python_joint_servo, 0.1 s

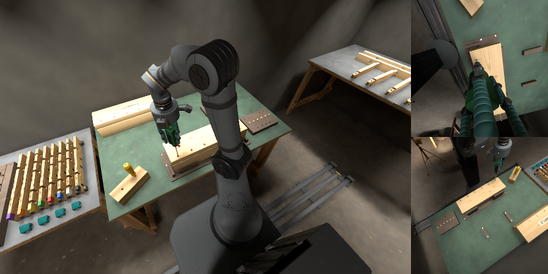R joints 26 -49 11 115 -18 63 -112, 473 46 289, 1 -1 -100, 88 47 1, 49. Torso joints 859. Base. Camera 2 132 866, 55 -30 -78, -48 -88 0
arm.servo_j([0.456, -0.860, 0.187, 2.012, -0.308, 1.099, -1.948])
arm.gripper.move(0.049)
torso.move(0.859)
base.move(0.000, 0.000, 0.000)

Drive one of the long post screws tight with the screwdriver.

arm.servo_j([0.461, -0.856, 0.214, 2.016, -0.282, 1.075, -1.959])
arm.gripper.move(0.040)
torso.move(0.857)
